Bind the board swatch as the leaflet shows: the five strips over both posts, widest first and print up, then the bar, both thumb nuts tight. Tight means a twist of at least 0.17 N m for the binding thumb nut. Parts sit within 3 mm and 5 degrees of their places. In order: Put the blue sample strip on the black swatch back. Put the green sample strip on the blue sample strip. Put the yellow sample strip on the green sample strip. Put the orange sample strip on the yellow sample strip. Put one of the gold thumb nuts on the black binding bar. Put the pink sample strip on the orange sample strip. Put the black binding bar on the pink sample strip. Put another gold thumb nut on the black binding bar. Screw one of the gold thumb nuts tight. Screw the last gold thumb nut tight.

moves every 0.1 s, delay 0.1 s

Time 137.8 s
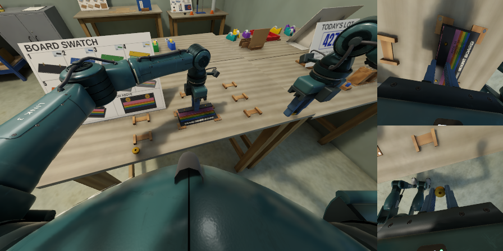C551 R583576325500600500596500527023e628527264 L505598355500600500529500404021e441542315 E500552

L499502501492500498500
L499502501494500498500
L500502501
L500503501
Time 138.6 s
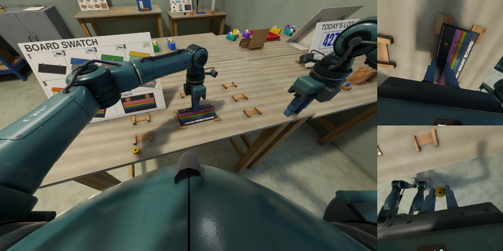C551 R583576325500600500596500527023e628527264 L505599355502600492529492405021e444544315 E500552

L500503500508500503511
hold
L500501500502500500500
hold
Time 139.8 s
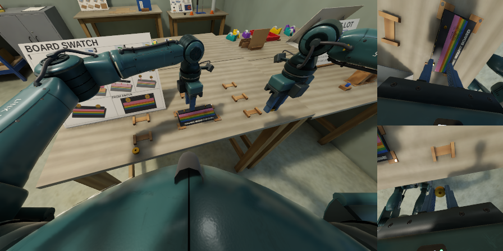C551 R568579333500600499594500534023e621524277 L497589348500600500542500409038e433538314 E500552

R451508526501491500500e466494539 L459498462499470500500
R452508526501491500500 L459500461499467500500
R452508527501491500500 L459500461499466500500e455499481
R451508527501490500500 L459500461499465500500
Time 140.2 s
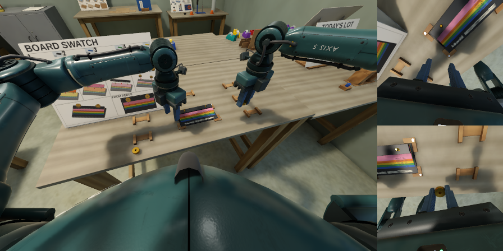C551 R547582344500600499589500546023e606522294 L480588332500600501577500436042e411539309 E500552

R451508527501490501500 L459500461499466500500
R452508526501491501500 L460500462499468500500
R456509524501493500500 L462502463499472500500
R461511522501494500500e457505517 L464505466499477500500
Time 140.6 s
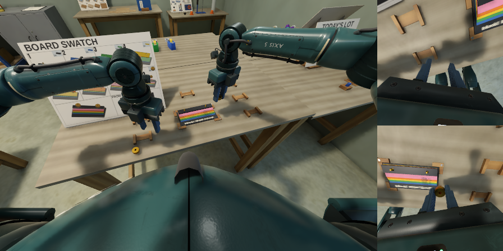C551 R526586355500600500582501558023e587524307 L463588316500600501598500479042e392538298 E500552

R469514518501496500500 L471510473499483501500
R478516513501498500500 L479514480499488501500
R489515508500499500500 L489516488499494500500
R496513503 L496515495
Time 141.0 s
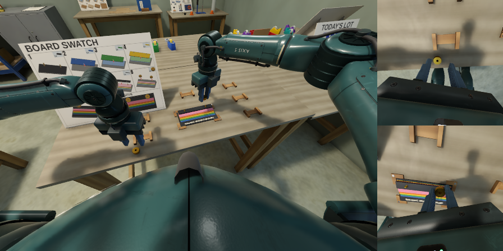C551 R513592362500600500579500562023e571528313 L452593305500600500600500502042e380540286 E500552

L499508499
R501503500 L499503500
hold
hold
hold
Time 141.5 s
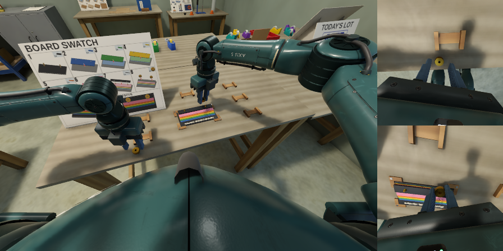C551 R513595362500600500578500562023e569530313 L451596304500600500600500502042e379542284 E500552

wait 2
L500506499
L500513498
L500516498
L499514498
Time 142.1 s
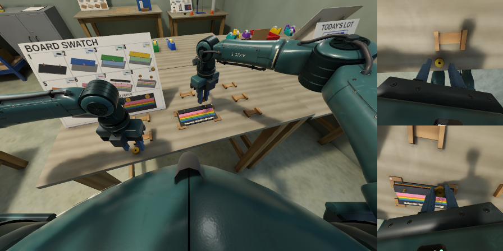C551 R513595362500600500578500562023e569530313 L451599304500600500600500502042e379543284 E500552

L499510499
L500507499
hold
L500501500
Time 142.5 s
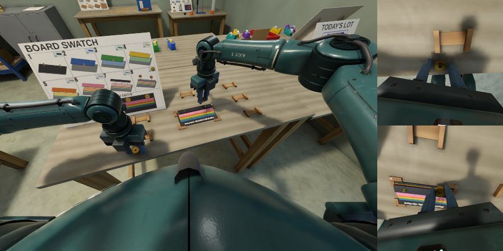C551 R513595362500600500578500562023e569530313 L451604304500600500600500502042e379545283 E500552

L500500500500499500473
hold
L500500500500500500500
hold
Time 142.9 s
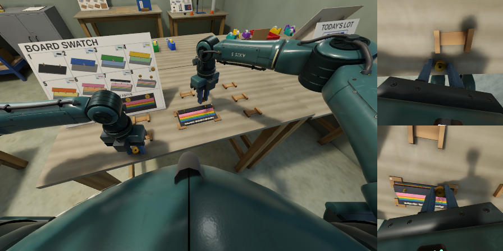C551 R513595362500600500578500562023e569530313 L451604303500600500600500503032e379545283 E500552

hold
hold
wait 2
R504501494 L500492500
R509502488 L500484501
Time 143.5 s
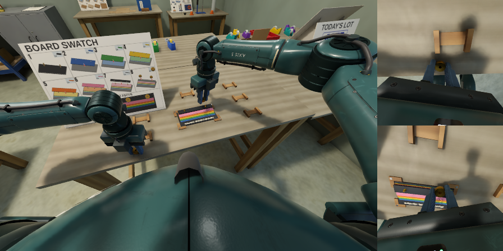C551 R513595362500600500578500562023e569530313 L451604304500600500600500503024e379546283 E500552

R510502488 L499477504
R507503492 L497474507
R503504496 L497476510
R500504498 L497481511e501489502
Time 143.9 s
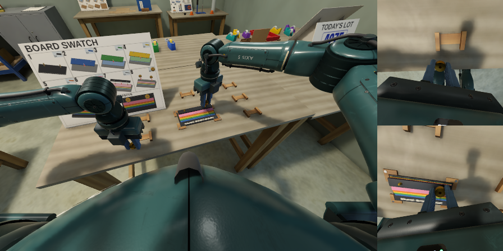C551 R516596358500600500578500562023e575530312 L450595305500600500600500503024e378542283 E500552

R500504500 L497485510e500490501
R500504500 L497489508
L499494504
hold
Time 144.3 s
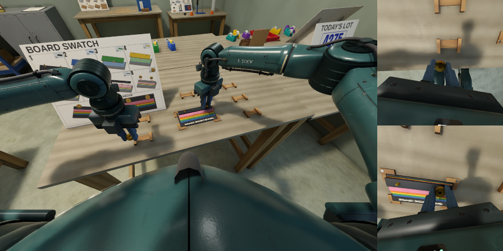C551 R516599358500600500578500562023e575531312 L449589309500600500600500503024e378539284 E500552

hold
hold
R500501500500507500500
R500502500500518500500
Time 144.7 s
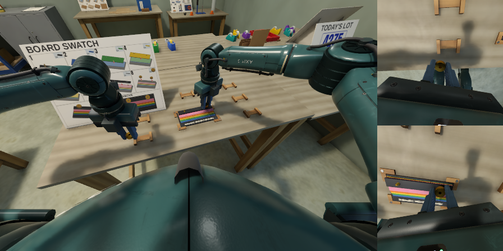C551 R516599358500600500579500561023e575531312 L449588309500600500600500503024e379539284 E500552

R500502500501533500500
R500502500501546500500
R500502500500553500500
R500502500500554500500
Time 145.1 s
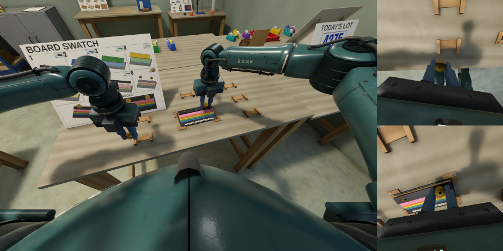C551 R516599358500600500599500512023e575531312 L449588309500600500600500503024e379539284 E500552

R500502500500554500500
R500502500500555500500e499495499
R500501500500554500500
R500501500500554500500
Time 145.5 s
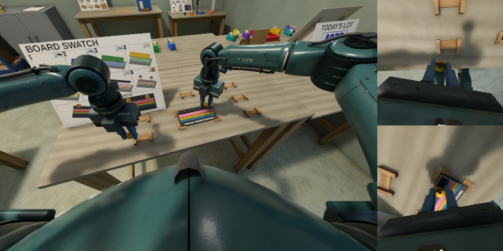C551 R516598358500600500577500437023e575529312 L449587309500600500600500503024e379538284 E500552

R500501500500554500500
R500501500500553500500
R501501500500554500500e498494500
R501501500500553500500
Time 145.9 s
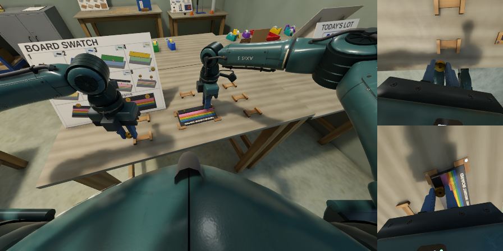C551 R516598358500600500509500400023e574527312 L449587309500600500600500503024e379538284 E500552

R500501500500554500500
R500501500500553500500 L500500500
R500501500500554500500
R500501500500554500500
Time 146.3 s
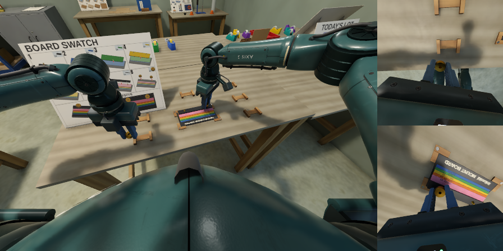C551 R516598358500600499435500424023e573525312 L449587309500600500600500503024e379538284 E500552

R500501500500553500500
R500501500500553500500e497491499
R500501500500553500500
R500501500500554499500
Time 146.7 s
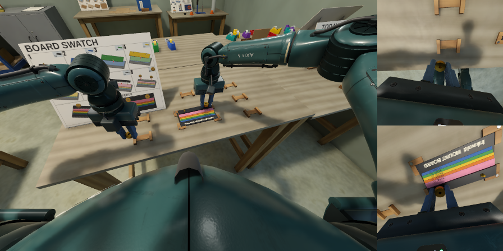C551 R516598358500600499400500494023e573523312 L449587309500600500600500503024e379538284 E500552

R500501500500553500500
R500501500500554500500
R500501500500554500500
R500500500500554500500
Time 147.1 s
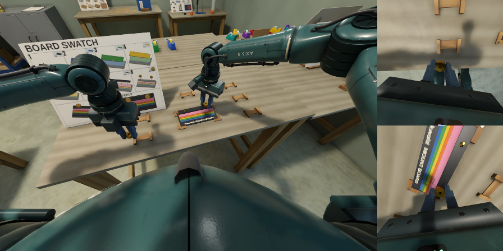C551 R517598358500600500426500567023e571520312 L449587309500600500600500503024e379538284 E500552

R500500500500553500500
R500500500500554500500
R500500500500554500500e493490499
R499500500500550500500
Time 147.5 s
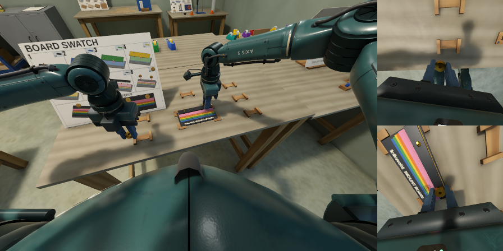C551 R517598357499600500497500600023e570517311 L449587309500600500600500503024e379538284 E500552

R499500501500531500500
hold
hold
R500500500500500500500
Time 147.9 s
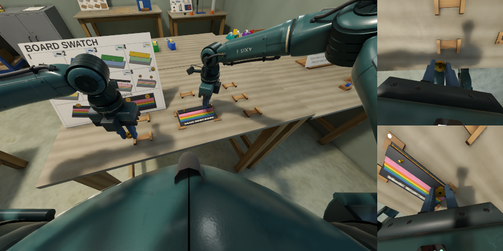C551 R516598358500600500534500594023e568515311 L449587309500600500600500503024e379538284 E500552

hold
R500500500500500500510
hold
hold
hold
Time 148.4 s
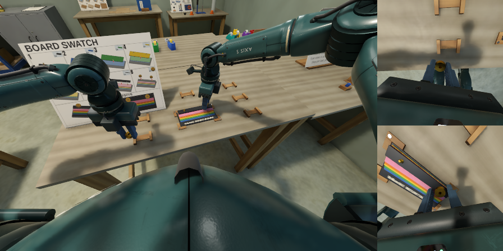C551 R516598358500600500534500594033e568515311 L449587309500600500600500503024e379538284 E500552

R501500500500496500500
R501500500500478500500
R500501500500457500500
R500501499500448500500
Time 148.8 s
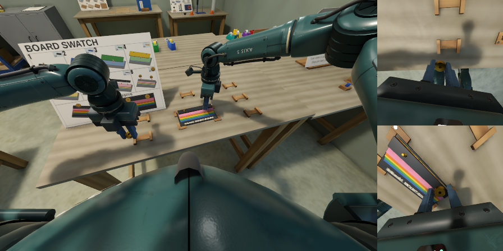C551 R517598358500600500512500599033e569515311 L449587309500600500600500503024e379538284 E500552

R500500500500446500500
R500500500500445500500
R500500500500444500500
R500500500500446500500
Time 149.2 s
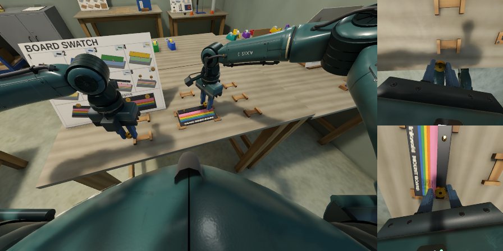C551 R516598358499600500436500577033e571519311 L449587309500600500600500503024e379538284 E500552

R500500500500446500500
R500500500500445500500e500503501
R500500500501445500500
R500500500501445500500
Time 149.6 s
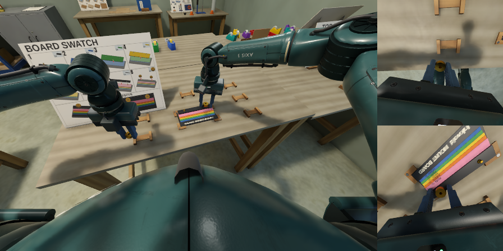C551 R516598358500600499400500507033e572522312 L449587309500600500600500503024e379538284 E500552

R500501500500445500500
R500500500500446500500
R500500500500446500500
R500500500500445500500
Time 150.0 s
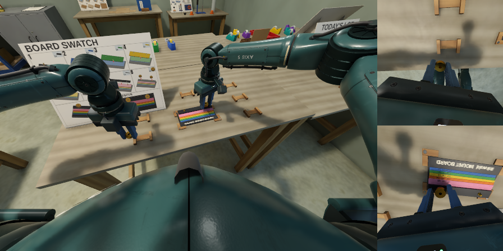C551 R516598358500600500427500432033e573525312 L449587309500600500600500503024e379538284 E500552

R500500500500445500500
R500500500500445500500
R500500500500445500500e501503500
R500500500500446500500
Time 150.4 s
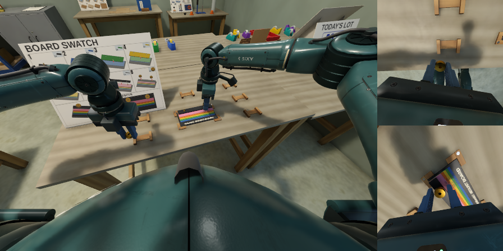C551 R516598358500600500500500400033e574527312 L449587309500600500600500503024e379538284 E500552

R500500500500445499500
R500501500500445499500
R500500500500445500500
R500500500500446500500e501501500
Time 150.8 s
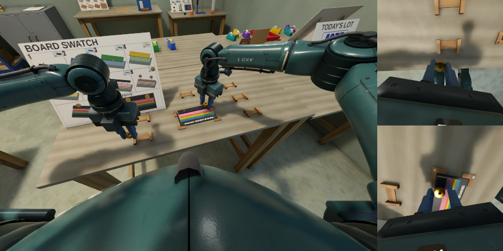C551 R516598358501600500572500431033e575529312 L449587309500600500600500503024e379538284 E500552

R500500500499445500500
R500500500499445500500
R500500500500445500500
R500500499500445500500
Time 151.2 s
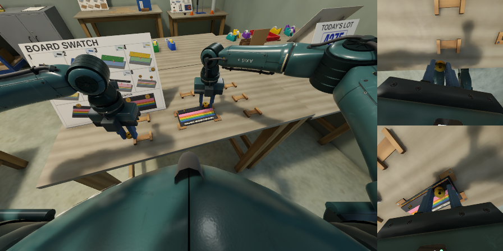C551 R516598358500600500600500506033e575530312 L449588309500600500600500503024e379539284 E500552

R500500500500450500500
R500500500500469500500
R500500500500489500500
R500500500500498500500
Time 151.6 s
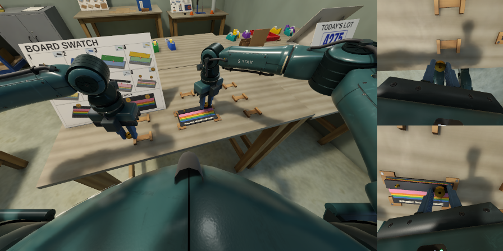C551 R516598358500600500580500560033e576532312 L449588309500600500600500503024e379539284 E500552

R500500500500500500480
hold
hold
hold
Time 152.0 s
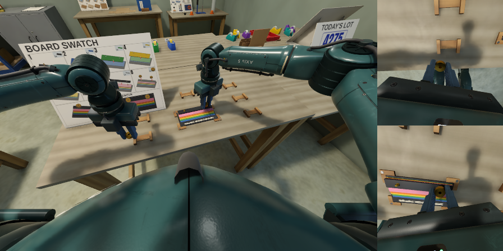C551 R516598358500600500580500561024e576532312 L449588309500600500600500503024e379539284 E500552

R500500500500504500500
R500500500500523500500
R500500500500544500500e498493500
R500500500500554500500
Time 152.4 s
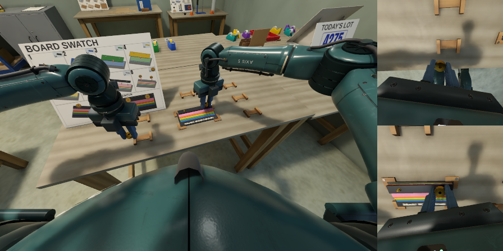C551 R516598357500600500591500541023e576532312 L449588309500600500600500503024e379539284 E500552

R501500500500556500500
R501500500500555500500
R500500500500556500500
R501500500500556500500
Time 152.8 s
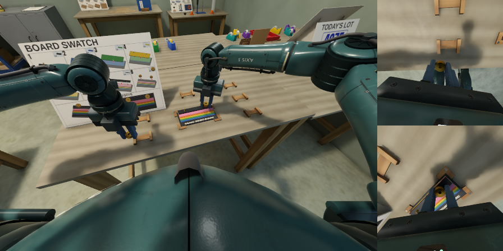C551 R516598357500600500592500460023e575529312 L449587309500600500600500503024e379538284 E500552

R501500500500555500500
R501500500500555500500
R501500500500556500500e498493500
R501500500500555500500
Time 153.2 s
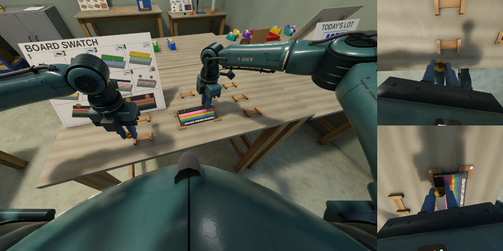C551 R516598358500600500533500406023e575528312 L449587309500600500600500503024e379538284 E500552

R501500500500556499500
R501500500500556499500
R501500500500555500500
R501500500500555500500
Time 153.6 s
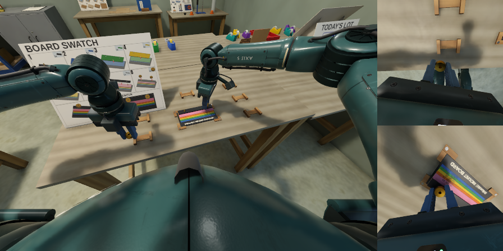C551 R516599358500600500453500412023e574526312 L449588309500600500600500503024e379539284 E500552

R501500500500556500500
R501499499500556500500e498491499
R501499499500555500500
R500499499500556500500
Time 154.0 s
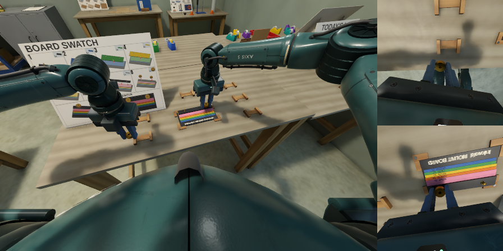C551 R516598358500600500403500475023e573524312 L449588309500600500600500503024e379539284 E500552

R500500499500556500500
R500500499500555500500
R500500499499556500500
R499500500499557500500e494491499
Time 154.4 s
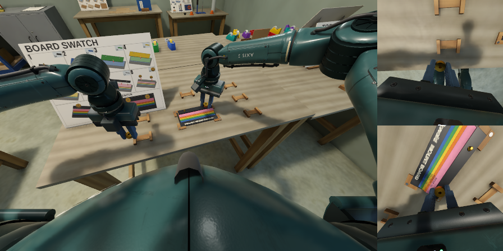C551 R517599358499600500416499555023e572521311 L449588309500600500600500503024e379538284 E500552

R499499500500555500500
R500499500500555500500
R500499500500556500500
R500499500500555500500
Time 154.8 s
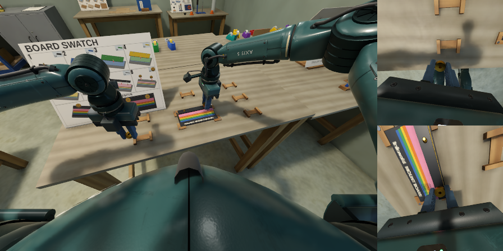C551 R517599357500600500484500599023e570518311 L449587309500600500600500503024e379538284 E500552

R500499500500552500500
R500499500500533500500
R500499500500512500500
hold
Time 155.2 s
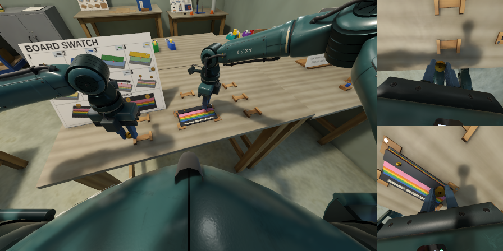C551 R517598357500600500542500591023e568515311 L449587309500600500600500503024e379538284 E500552

hold
R500499500500500500510
hold
hold
R500501500
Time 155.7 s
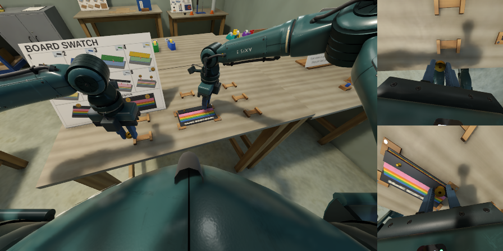C551 R517598358500600500543500590033e568515311 L449587309500600500600500503024e379538284 E500552

R500501500500488500500
R500501500500466500500
R500500500500450500500
R500500500500445500500
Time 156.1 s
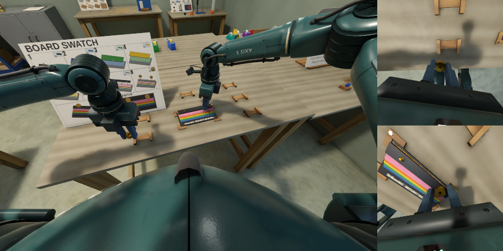C551 R516598358500600500521500598033e569516311 L449587309500600500600500503024e379538284 E500552

R500500500500444500500
R500500500500445500500
R500500500500444500500e502505501
R501500500500445500500
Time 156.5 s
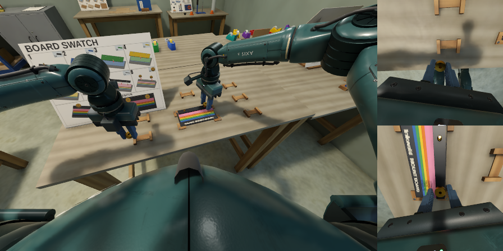C551 R516598358499600500442500581033e571520311 L449587309500600500600500503024e379538284 E500552

R500500500500444500500
R500500500500444500500
R500500500500444499500
R500500500500444500500
